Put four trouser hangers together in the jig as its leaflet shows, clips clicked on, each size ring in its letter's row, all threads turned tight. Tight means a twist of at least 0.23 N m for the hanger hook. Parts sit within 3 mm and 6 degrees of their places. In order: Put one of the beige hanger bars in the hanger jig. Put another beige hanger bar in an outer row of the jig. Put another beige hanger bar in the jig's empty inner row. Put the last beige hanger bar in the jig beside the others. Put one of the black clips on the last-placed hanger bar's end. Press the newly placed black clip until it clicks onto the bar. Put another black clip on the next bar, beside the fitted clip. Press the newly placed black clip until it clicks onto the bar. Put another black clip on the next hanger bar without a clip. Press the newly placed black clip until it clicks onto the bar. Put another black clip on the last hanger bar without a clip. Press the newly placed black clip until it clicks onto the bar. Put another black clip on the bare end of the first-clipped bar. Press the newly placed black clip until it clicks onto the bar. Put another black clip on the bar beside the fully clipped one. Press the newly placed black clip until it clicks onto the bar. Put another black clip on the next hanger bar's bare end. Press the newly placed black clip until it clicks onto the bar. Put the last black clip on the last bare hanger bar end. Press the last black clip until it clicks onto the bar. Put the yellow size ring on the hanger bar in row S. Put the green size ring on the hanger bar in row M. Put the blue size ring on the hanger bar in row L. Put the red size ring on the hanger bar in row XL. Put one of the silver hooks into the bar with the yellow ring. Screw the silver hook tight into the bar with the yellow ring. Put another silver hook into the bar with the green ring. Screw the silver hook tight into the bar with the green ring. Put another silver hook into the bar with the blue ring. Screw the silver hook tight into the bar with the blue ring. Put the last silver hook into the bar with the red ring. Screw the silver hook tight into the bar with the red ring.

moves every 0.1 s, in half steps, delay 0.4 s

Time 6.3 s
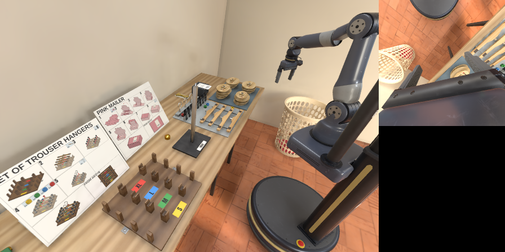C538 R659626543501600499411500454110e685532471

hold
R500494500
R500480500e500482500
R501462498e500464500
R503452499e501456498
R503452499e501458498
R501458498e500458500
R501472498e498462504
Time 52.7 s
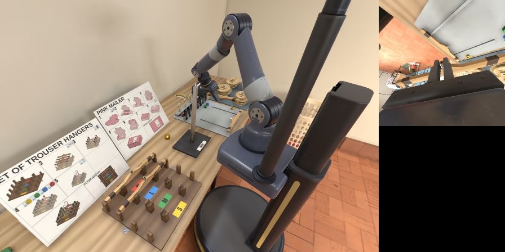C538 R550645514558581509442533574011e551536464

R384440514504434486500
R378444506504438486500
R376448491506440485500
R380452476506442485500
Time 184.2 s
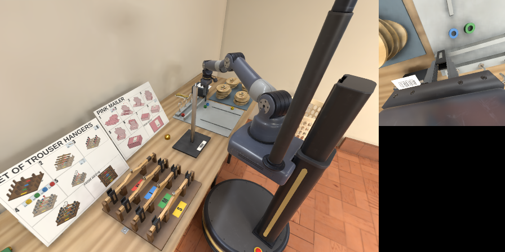C538 R540679590501600500451500413023e568589518

R496442490
R487428473
R467434439
R448450407
R439458392
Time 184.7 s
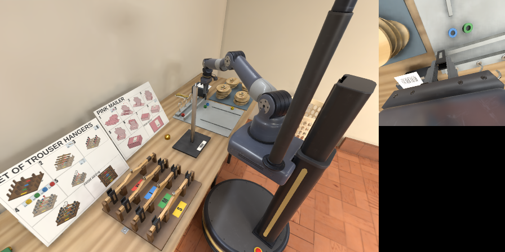C538 R539673590500600500451500413023e568584516

R435456391
R436454393
R439454397
R438454398
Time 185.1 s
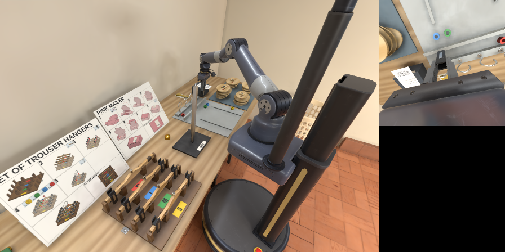C538 R529661573501600500451501413023e564564506

R436452395
R437454398
R436452395
R439454397
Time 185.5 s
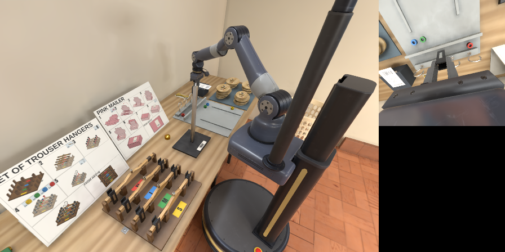C538 R516652550501600500451501413023e559549491

R438454394499498502500
R440458395
R440460395
R439464392
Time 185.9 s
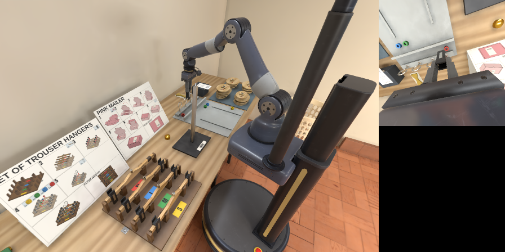C538 R502642527501600500451501413023e555541477

R440468388
R443474387
R446478386
R448486385
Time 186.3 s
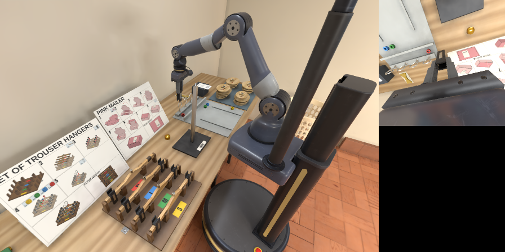C538 R489633504501600501452501412023e552536464

R450494381
R452504380
R455510379
R461518382497500501500
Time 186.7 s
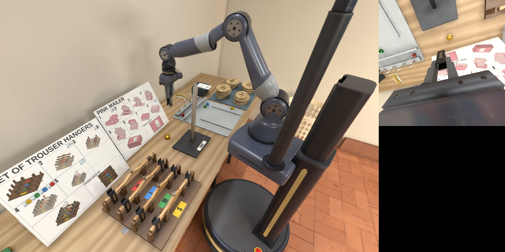C538 R476629479501600501452501412023e548535453

R467530382
R469540383
R474546385
R478554391
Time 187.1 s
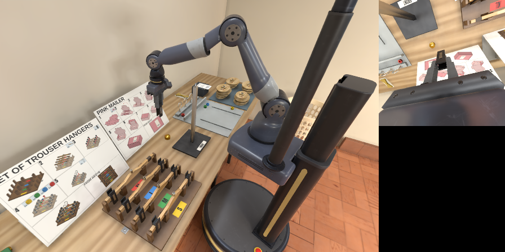C538 R467631453501600501452501412023e542537442

R484560398
R491566418
R493568439
R497556466
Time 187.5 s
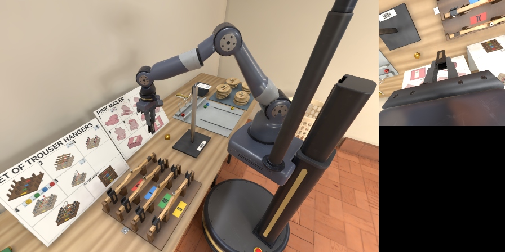C538 R460642428501600501452501412023e535544431

R501538487
R503516497
hold
R502498501500498500500
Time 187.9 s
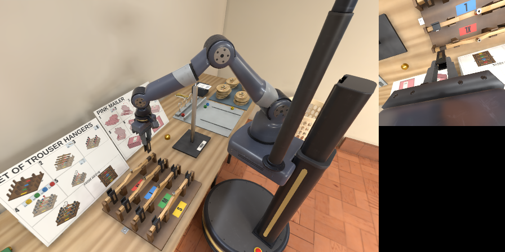C538 R458656414501600501452501412023e529552424

hold
hold
hold
hold
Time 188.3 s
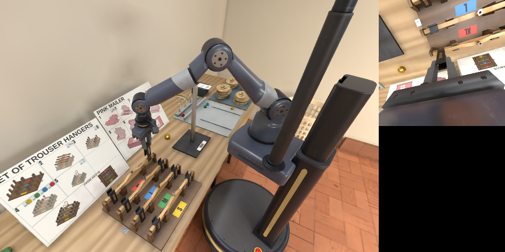C538 R459658414500600500452500412023e528553424

R504500502
R505500504
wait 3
R503504499
R503510497
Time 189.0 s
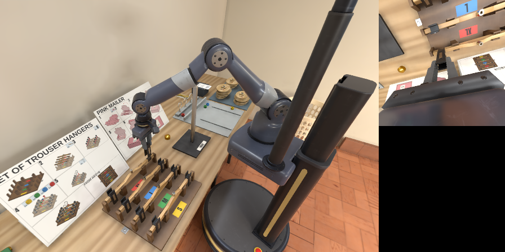C538 R459658414500600500453500412023e528553424

R503514499
R502514501
R502514501
R502518501
